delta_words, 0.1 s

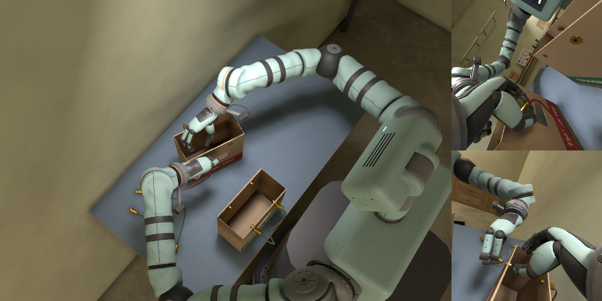R -69 1098 482, -6 92 -39, -91 -21 -36, 32, tips 13 17 104, 18 61 105, 3 62 105. L -43 1148 438, 22 91 36, -81 37 -45, 2, tips 15 -28 91, 15 -48 91, 5 -38 52. Base. Camera 1310, 0 92 39, 100 0 0

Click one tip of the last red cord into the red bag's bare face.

R right 0 open 1t500500500i500500500m500501500 L right 0 close 2t501492497i501509495m500500500
